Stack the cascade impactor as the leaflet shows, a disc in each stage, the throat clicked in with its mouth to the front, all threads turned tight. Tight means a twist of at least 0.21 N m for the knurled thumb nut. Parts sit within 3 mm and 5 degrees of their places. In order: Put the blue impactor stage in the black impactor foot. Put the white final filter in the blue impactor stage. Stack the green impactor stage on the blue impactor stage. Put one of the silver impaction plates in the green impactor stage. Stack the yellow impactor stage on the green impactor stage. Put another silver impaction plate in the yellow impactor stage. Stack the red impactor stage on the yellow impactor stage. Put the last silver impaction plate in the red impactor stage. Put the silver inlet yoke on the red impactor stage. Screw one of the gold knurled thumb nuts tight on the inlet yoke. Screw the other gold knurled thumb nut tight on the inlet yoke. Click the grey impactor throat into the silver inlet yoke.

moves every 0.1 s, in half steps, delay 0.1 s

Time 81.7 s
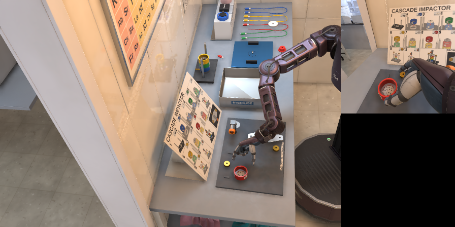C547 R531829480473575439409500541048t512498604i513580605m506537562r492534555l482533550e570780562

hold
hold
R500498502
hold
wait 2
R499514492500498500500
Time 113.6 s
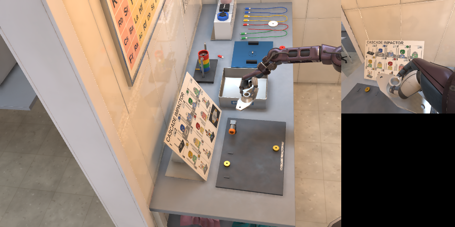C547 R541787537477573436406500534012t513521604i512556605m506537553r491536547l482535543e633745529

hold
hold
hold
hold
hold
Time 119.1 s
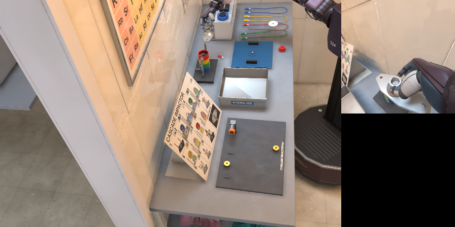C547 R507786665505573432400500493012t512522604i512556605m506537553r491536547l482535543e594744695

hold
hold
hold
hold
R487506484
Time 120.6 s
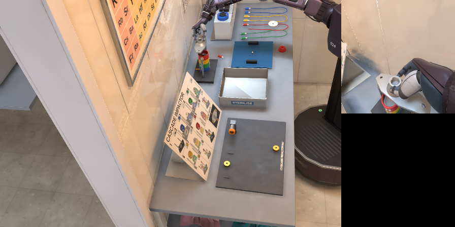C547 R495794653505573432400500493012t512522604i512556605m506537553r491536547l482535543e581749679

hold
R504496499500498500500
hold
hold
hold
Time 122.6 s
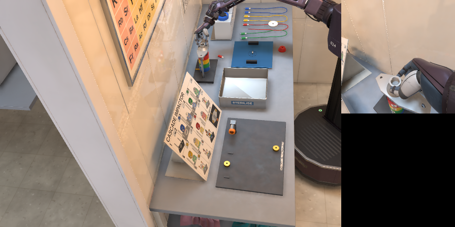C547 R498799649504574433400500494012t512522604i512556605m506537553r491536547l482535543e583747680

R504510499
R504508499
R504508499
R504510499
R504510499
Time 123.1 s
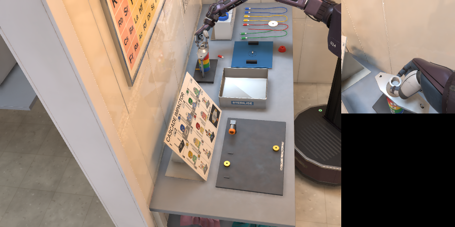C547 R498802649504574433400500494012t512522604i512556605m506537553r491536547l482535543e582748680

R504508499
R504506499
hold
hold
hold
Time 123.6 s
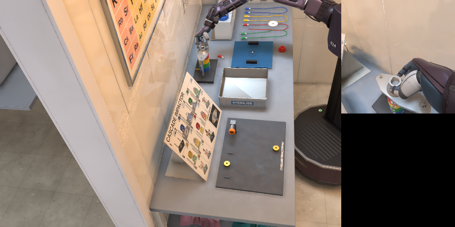C547 R498804649504574433400500494012t512522604i512556605m506537553r491536547l482535543e582750680

R504500499t503521493i504478492
R504500499500502498500t500499500i500499500
Rt500498500i500502500
R504498499502504500500t499496500i499504500
Rt500489500i500509500m500500502r500500501l500500501
R504496501500504500500i500511500m500500505r500498505l501497503
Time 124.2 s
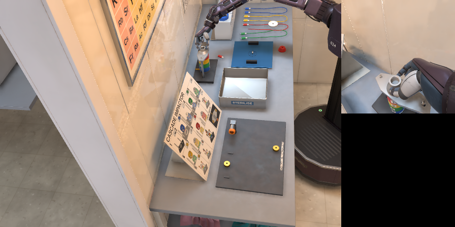C547 R498804649503575434400501496018t512519604i512560605m506537553r491536547l482535543e582749680

R503488506t500493500i500506500r500499503l500499503
R503478514t500499500m500500505r500498505l501498505
R502468522m499500504r500499504
R502464524i500499500m499499504l500499503
R501474516
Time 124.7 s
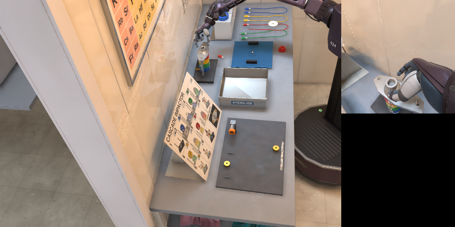C547 R498800653503574433400501497029t512511604i512568605m505537560r492534553l482533548e583747681

R501488506r500500502l500500501
Rr500500501
hold
Rl500500501
hold
Re495492487
Re492484477
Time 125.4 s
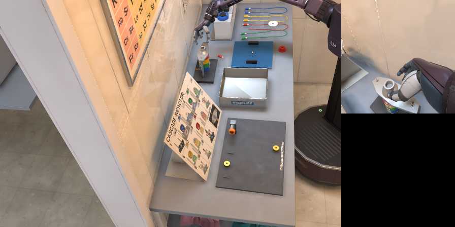C547 R498798654503574433400501497028t512511604i512568605m505536562r492534555l482533550e583746681

Re489484474
Re489488474
Rt500501500i500499500e490488469
R509490504t500504500i500495500
R517478513500502500500t501513498i501487498m500500498r500500498l501500498
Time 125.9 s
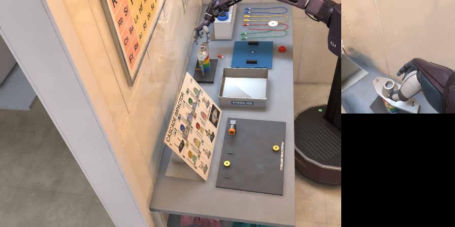C547 R498798654503574433400501497028t512511604i512567606m505536562r492534555l482533550e581742675

R538476517500504500500t501506499i501494499m501500500r500500499l501500500e529458523
R561490511500506500500t500498500i500503500r500500501
R588502504500510502500l500500501
R610510500500512500500r500500501
R621512495502512500500
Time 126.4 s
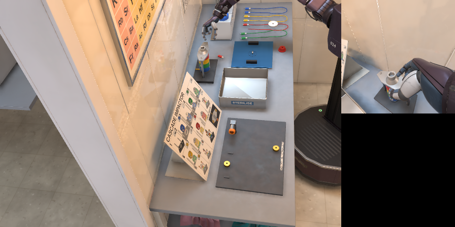C547 R512796657498574433400500503023t513515604i513565605m506536562r492534556l482533550e590731682

R621514492502512500500
R618516478500512498500m499500500
R610518459500510498500
R595520433502508498500
R577522410e528582550
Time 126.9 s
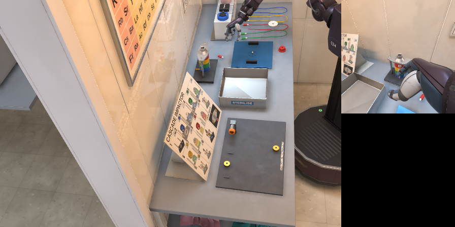C547 R541799652490574434401500514025t512513604i513566605m505536562r492534556l482533550e615731704

R555520392502502500500e484584523
R535518383
R520516378500502500500
R510516380
R506516383
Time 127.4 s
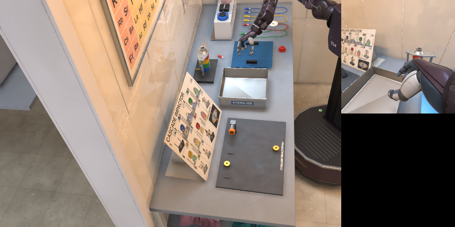C547 R551804624489575435401500516025t512513604i513566605m505536562r492534556l482533550e611755709

R508516380
R509516376502500500500
R512518378
R516518379e441574381
R520520380e438522389
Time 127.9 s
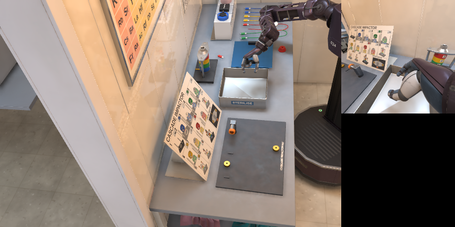C547 R553808598490576435401501516025t512513604i513566605m505536562r492534556l482533550e591791687

R522520382e432468397
R525522383e431436395
R525524385e440426387
R528526387502498500500e457436380
R530526389e474452375
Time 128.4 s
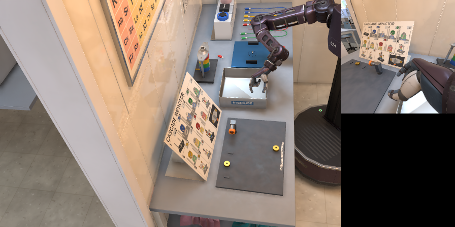C547 R559814565489575435401500517025t512513604i513566605m505536562r492534556l482533550e575785658

R532526388e490470374
R532526388502500500500e505490375
R532526388e518508381
R531526386e529518385
R531526386e538522391
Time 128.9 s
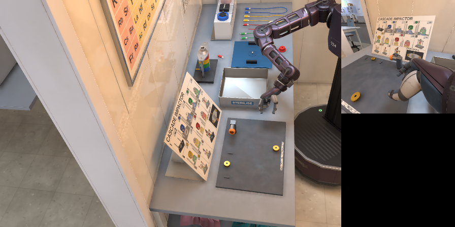C547 R566821536490576436401500516025t512513604i513566605m505536562r492534556l482533550e574779627

R529530395e544522400
R523536408e547524414
R514540432
R506540456
R502530477
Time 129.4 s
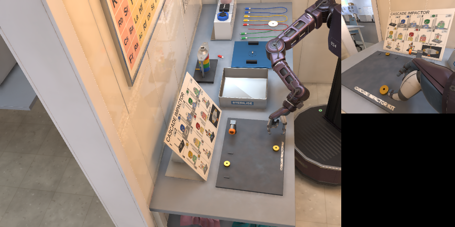C547 R571830513490577436401500516025t512513604i513566605m505536562r492534556l482533550e584784603

hold
R502504500
hold
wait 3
R500500502
hold
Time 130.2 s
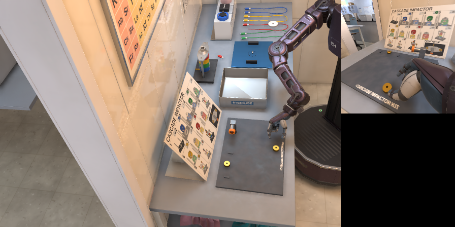C547 R571833511490576436401500516025t512513604i513566605m505536562r492534556l482533550e587787600

hold
R502502498
R500514490
R499528482
R499538476e529534480
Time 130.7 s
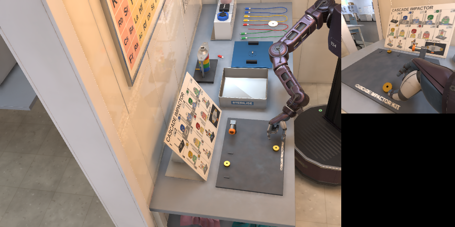C547 R571835510490576436401500516025t512513604i513566605m505536562r492534556l482533550e588788600

R499540474500498502500e536544477
R498534480e531536482
R499526486e526524485
R500514492500500500500e515512491
hold
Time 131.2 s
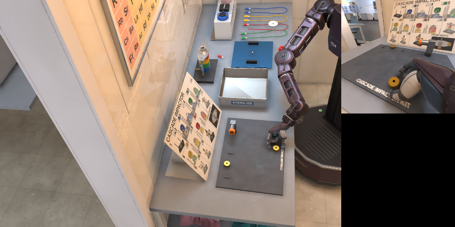C547 R570843505490577437401500515025t512513604i513566605m505536562r492534556l482533550e595796595

hold
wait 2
Rt500505500i500495500
hold
Ri500495500
Rt500504500i500495500
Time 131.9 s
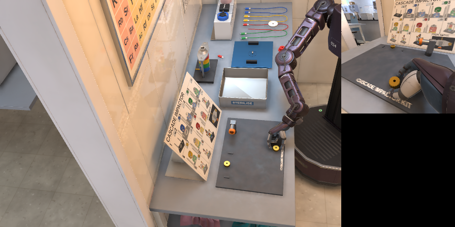C547 R570844505490577437401500515019t513517604i513562605m505536562r492534556l482533550e596796595

Ri500495500
Rt500503500i500495500
Rt500503500i500495500
Rt500504500i499500500
Rt500503500i500496499
Rt500508498i501490497m500501498r500500498l500500498
Rt501513496i502484495m501500497l501500498
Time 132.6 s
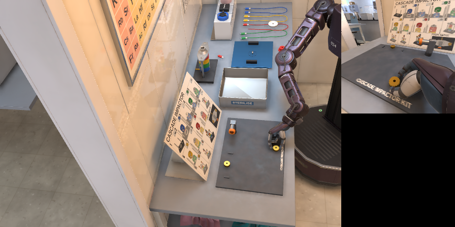C547 R570843505490577437401500515014t513520604i513558606m505536562r492534556l482533550e596796595

Rt501514496r500500497
R501488504t501515496i502485495m500500497l501500498
R498470511r500500498
R491458526m500500497r500500498l500500498
R481460548500498500500i502486496r500500498l500500498
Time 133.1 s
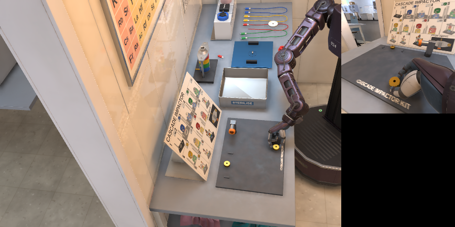C547 R570841506490577437401500515012t512521604i512555605m505537558r492534552l483533547e594795596

R471464573500496500500
R464466592m500500498r500500498l500501498e438482593
R460466601500498500500e442476603
R458466603500498500500e451476607
R460466603m500501498r500501498l500501499e462476609
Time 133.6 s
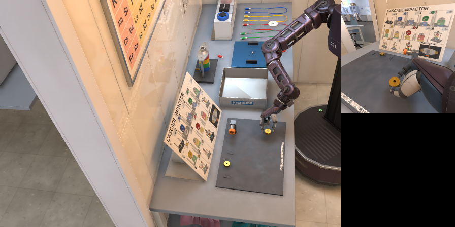C547 R562832524491577436401500514012t512521604i512556605m506536555r492534550l482533545e581791615

R461468605500496500500e470474609
R461468605e478472610
R460468603e486470610
R460466603502498500500e494466609
R460466603e502466609
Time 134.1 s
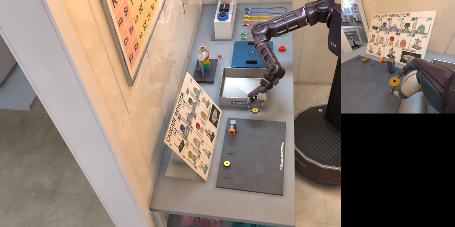C547 R552824550492576436401500512013t512521604i512556605m506537553r492534548l482534544e573785643

R460466603500498500500r500501499l500501499e511468604
R460466603500498500500e519468602
R460466601e524462597
R462464601500498500500
R462464601
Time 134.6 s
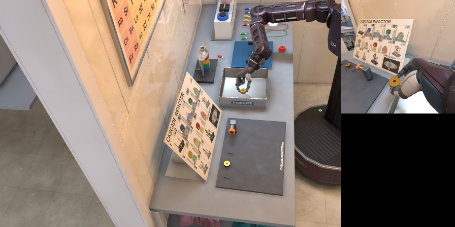C547 R542817574493577436401500510013t512521604i512556605m506537553r492535547l482535543e576776669

R462464601500498500500
R460464601
R460464601500498500500
R460464603500496500500
R460464601
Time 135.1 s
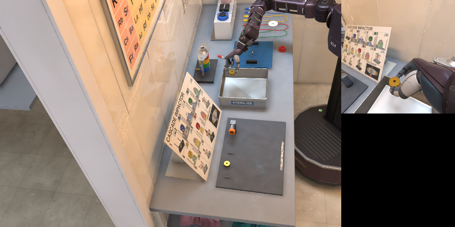C547 R530807603495577436400500508013t512521604i512556605m506537553r492535547l482535543e587769689

R460466601
R458468602502498502500
R456472604
R456474604
R456478604500498500500
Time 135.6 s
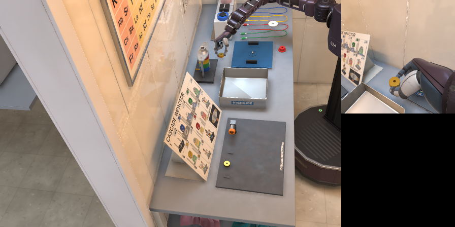C547 R519799629496577436400500506013t512521604i512556605m506537553r492535547l482535543e596765700

R456484604500496500500
R454488602
R454496600
R457502594502498502500
R460506581
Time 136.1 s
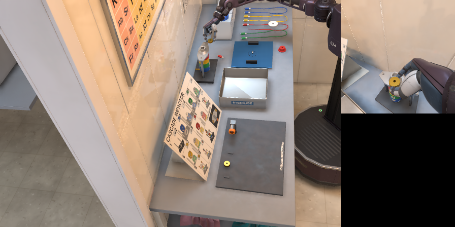C547 R507795656497576436400500505013t512521604i512556605m506537553r492535547l482535543e597765700

R468510565502498500500e466500470
R476510547e468498469
R485504529
R494502513500500502500
hold
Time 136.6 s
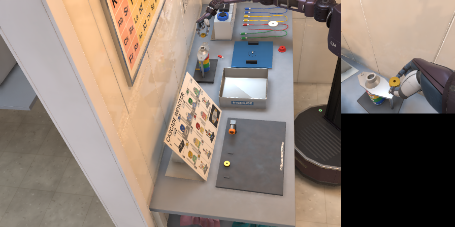C547 R499798671498577436400500503013t512521604i512556605m506537553r492535547l482535543e590766694

hold
hold
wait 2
R504496497
hold
hold
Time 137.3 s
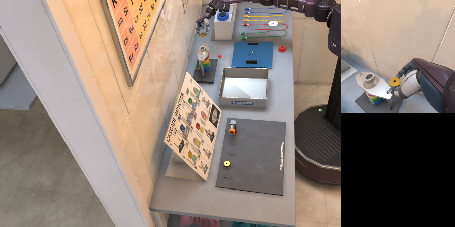C547 R499798672498577436400499503013t512521604i512556605m506537553r492535547l482535543e590766694

hold
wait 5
R508506486
R512516475498500500500
R512522475
R511524482
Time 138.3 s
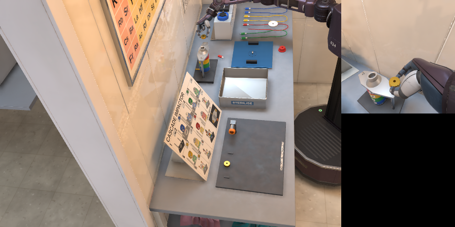C547 R500800669498576435400499503013t512521604i512556605m506537553r492535547l482535543e591766695

R508522488
R505518493
R504510497
R506506497
R504502497
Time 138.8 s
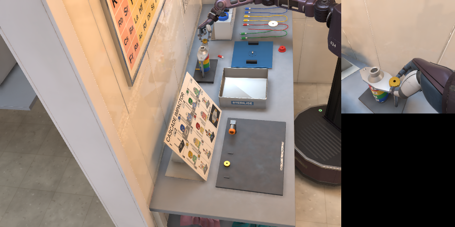C547 R501805667498576435400499503013t512521604i512556605m506537553r492535547l482535543e592768696

R501502496
R497502496
R498504498
R500502502
hold
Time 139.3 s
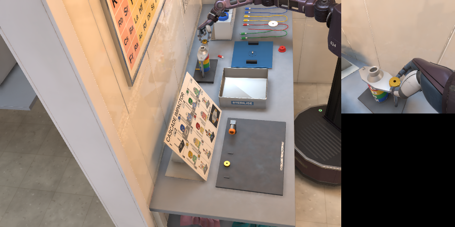C547 R501806667498576435400499503013t512521604i512556605m506537553r492535547l482535543e592768695

R504500501
R506500501
R506500499
R504500497
R502500498
hold
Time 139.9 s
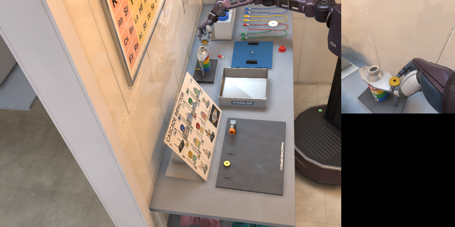C547 R501806667498576435400499503012t513522604i512556605m506537553r492535547l482535543e592768696

hold
R503498495506498499500t501510497i502488497r500501500
R503494493512498498500t500504499i500496499r500501500
R503494493524498498500t500499500i500501500r500499500
R502494491533498500500t500497500i500503500r500499500
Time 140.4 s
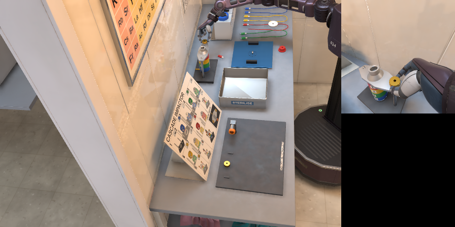C547 R501806667499579438400500502013t512522604i512557605m506537553r492536547l482535543e592768695

R491494485538498499500t500497500
R480494481538500499500
R477494478539500501500
R487496474539500501500t502503500
R520498474538498499500t502507500
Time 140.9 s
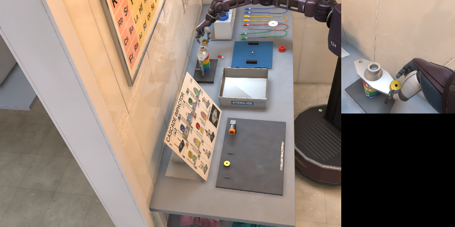C547 R499805665500594465400500501024t511512604i512560605m506537553r492535547l482535543e588764691

R548498483536498499500t502509499
R543496500535498502500i500501500m500499502r500500502l500500501
R519496515533498502500t500501500m500500505r500499503l501497503e504486501
R502498524522498500500m500499506l500498504e498490498
R504498530i500496499
